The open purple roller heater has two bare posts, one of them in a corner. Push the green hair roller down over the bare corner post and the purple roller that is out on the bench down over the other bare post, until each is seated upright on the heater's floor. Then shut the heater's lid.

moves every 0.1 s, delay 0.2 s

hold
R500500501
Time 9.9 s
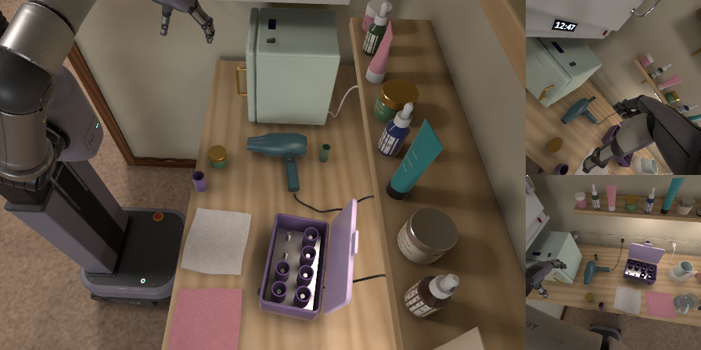C557 R461612417500600500600500496081t513490603i518589604m503590605r489590602e414584347

Ri501500500r500491501
Rm501500500r500464495
Ri502500500m502500500r502446473
Rr502455456
Rr502478459
Rr501496477
hold
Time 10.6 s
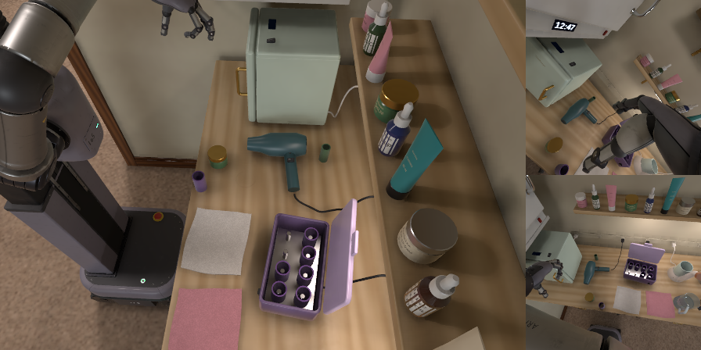C557 R461612418500600500600500496081t513490603i520589604m505590605r491534570e414584348

Rr500500497
R499502500
R499509500e500509500
R500518500e500518500
R500528501e500526500
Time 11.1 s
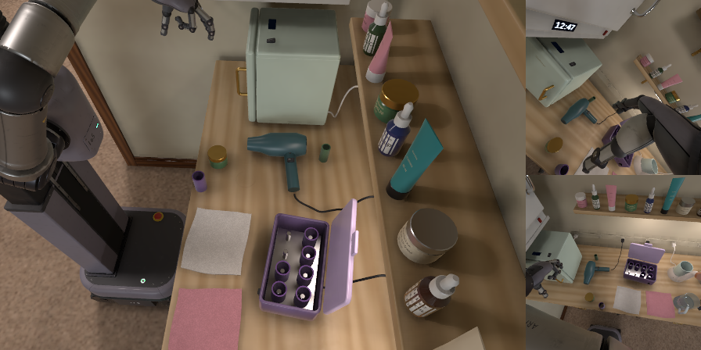C557 R461612418500600500600500496081t513489603i520589604m505590605r491534555e414584347

R500532501e500529499
R500533501e500529499
R500531500e500529499
R500527500e500529500
R499520500e500526501
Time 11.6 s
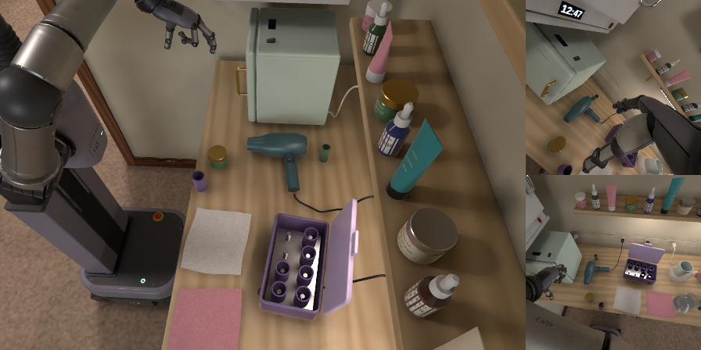C557 R461623418500600500600500496081t513489603i520589604m505590605r491534555e414595347

hold
R499504501
hold
hold
hold
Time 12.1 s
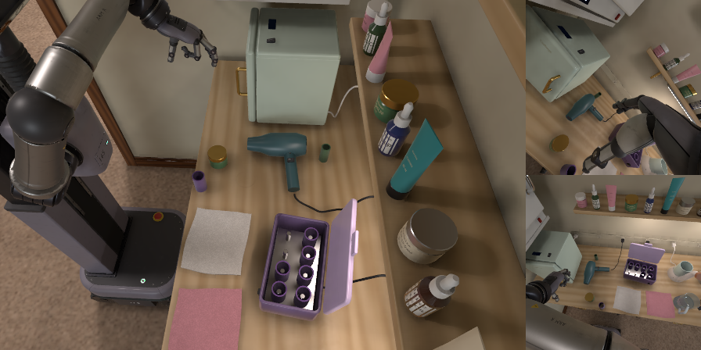C557 R461629417500600500600500496081t513489603i520589604m505590605r491534555e414601347

R511508498503502499500t500507501i500490501m500493500
R524517496506503497500t500512501i500487501m500488500
R539527493510505496500t500508501i500491501m500488500
R548534491513506495500t500505500i500496500m500495500e519516482
R553538489515507495500t500501500i501500500e522520481
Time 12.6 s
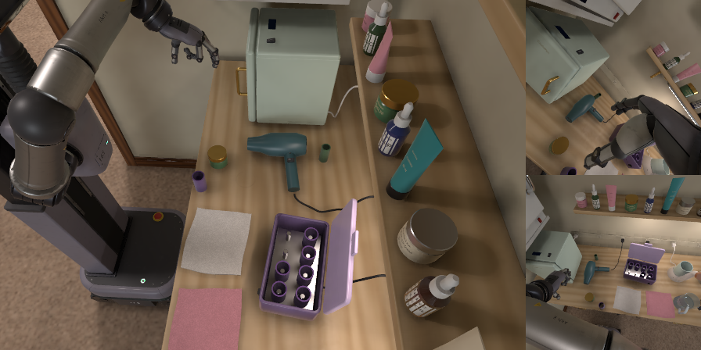C557 R465632417501600503600499494069t513498605i520578606m505581605r491534555e416602345

R556540489516508494500t500511501i500495500m500496500r500500499e523522482
R556541489516508494500t500503500i500499500m500497500r501500500e522522485
R556541489516508493500t500512500i499495500m500494499r500500499e522522487
R556541489515508493500t500498500i500501500m500499500r500500501e522523490
R556541489516508493500t500497500m500501500e523525492
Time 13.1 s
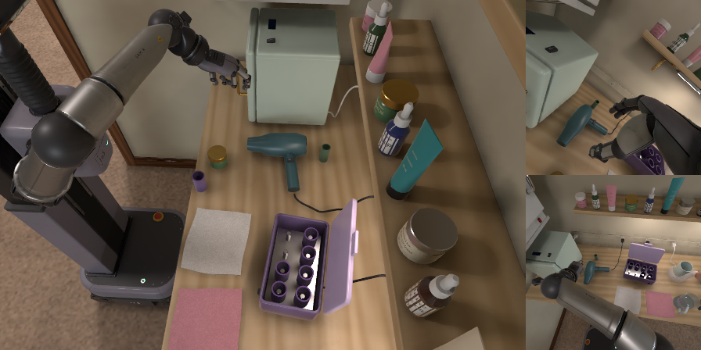C557 R486647413510597523598494483057t513505605i520575606m505575605r492534555e425610339

R557541489516508494500e523527495
R556541490516508494500e524529497
R556541490515508494500e524530500
R556541490515508493500e524532502
R556541490515508493500e524535505
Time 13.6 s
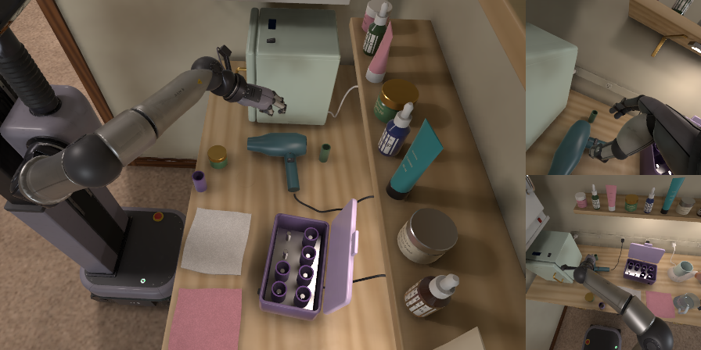C557 R509662410521589541595491471059t513503605i520575606m505575605r492534556e434621337

R555542490516508493500
R552543491516508493500
R549546491515508494500
R543548493511506495500
R537550494507504496500
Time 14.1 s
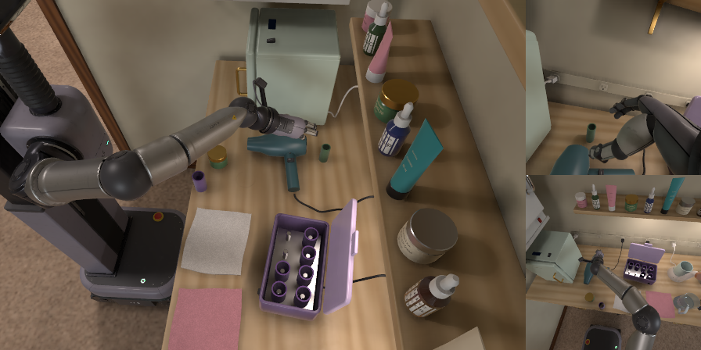C557 R531679406533577555591491459060t513503605i520575606m505576605r492534556e443635340

R527547496504502498500
R518542497
R509528499
R503515500
R500505501
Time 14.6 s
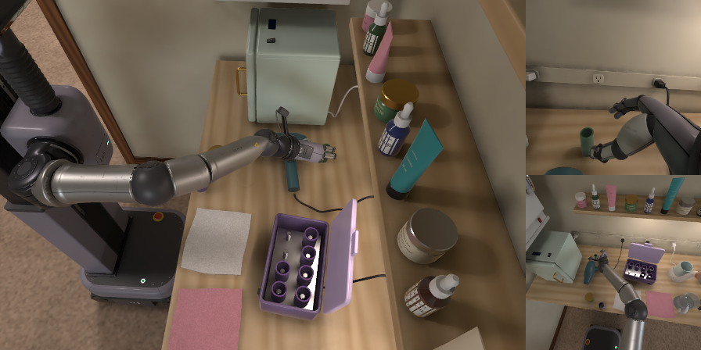C557 R543695404537571560589492455060t513503605i520575606m505576605r492534556e448647344

hold
hold
hold
hold
hold
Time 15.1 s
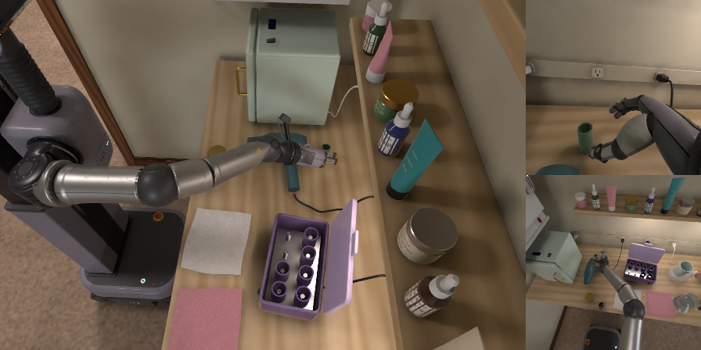C557 R544700404538571560589492455060t513503605i520575606m505576605r492534556e449650345

R499498501
hold
hold
R499498501
hold
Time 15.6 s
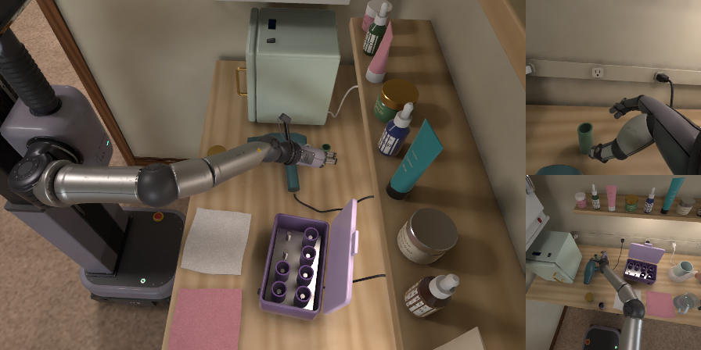C557 R544699404538571560589492455060t513503605i520575606m505576605r492534556e449650346

hold
R502506507t500503500i500496500m500495500
R506514514500501499500
R511522520m500495500
R513525522t500503500i500496500m500495500
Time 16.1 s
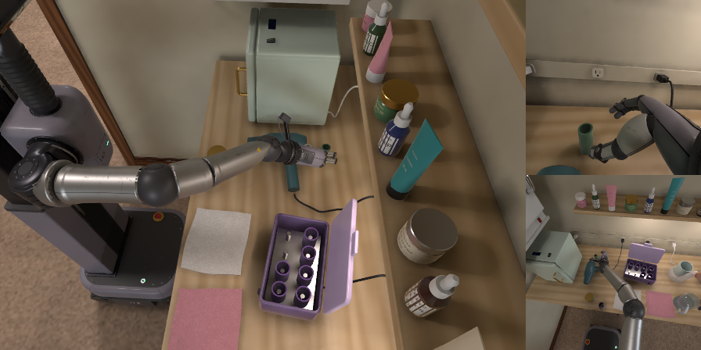C557 R544700405538570560589492455057t513504605i520574606m505573605r492534556e449651347

R512523521t500503500i500496500m500495500
R509519518i500496500m500495500
R505512512t500503500i500496500m500495500
Rt500503500i500495500m500495500
Rt500503500i500495500m500495500
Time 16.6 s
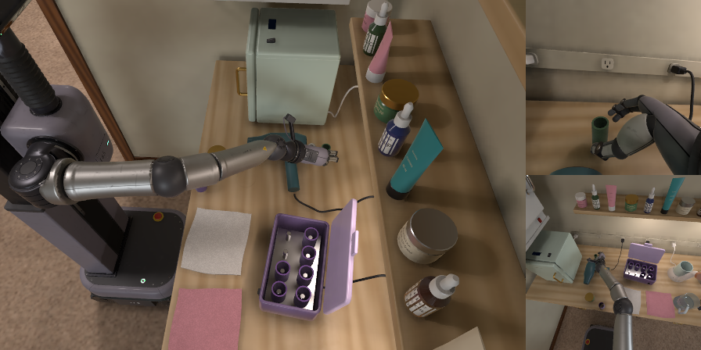C557 R549709413538570560588491454046t513508605i520568606m505566605r492534556e450661359

Rt500504500i500494500m500495500
Rt500504500i500494500m500495500
Rt500504500i500494500m500495500
Rt500505500i500494500m500495500
Rt500506500i500494500m500495500
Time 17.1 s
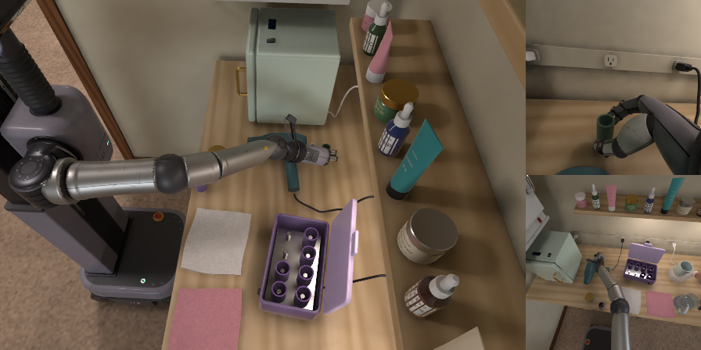C557 R549710413539570560588491454034t513513605i520560606m505558605r492534556e450662360

Rt500506500i500494500m500495500
Rt500503500i500493500m500495500
Rt500504499i500497499m500499499
Rt500510498i499495498m500497498r500500499
Rt501517496i499494497m500496497r500500497
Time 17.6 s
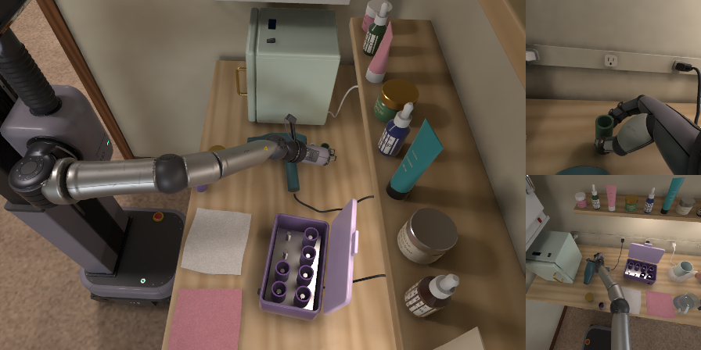C557 R549710414539570560588491454024t513516605i520553606m505553606r492534556e450662360

Rt501518496i498492498m500494498
R500498500t502517496i498491497
R500494500r500500498e500497499
R499486501m500493497r500500498e500489499
R499476501r500500498e500479498
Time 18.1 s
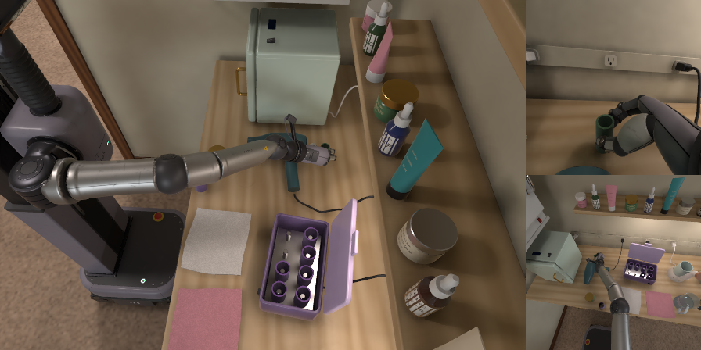C557 R550710413539570560588491454022t512519605i520554606m505553605r492534553e450662360

R499468501e500471499
R499463500r500500498e500466499
R499464500e500466499
R499468500e500468500
R499475500r500501498e500474501
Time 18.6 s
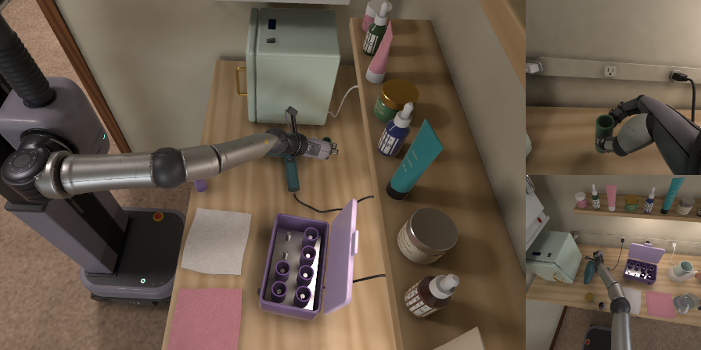C557 R550700414539570560588491454022t513518605i520554606m506552605r492534550e450651359

hold
hold
hold
Rr500501499
hold
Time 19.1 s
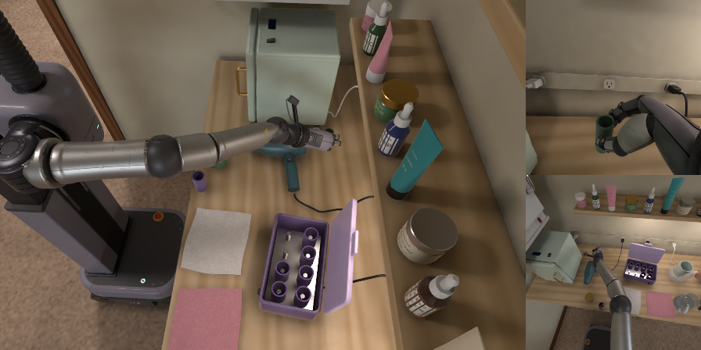C557 R550693413539570560588491454022t513518605i520554606m506552605r492535548e450645360

hold
R488497493500493500500
R476496485500486500500
R465495476500480500500
R458494472500476500500
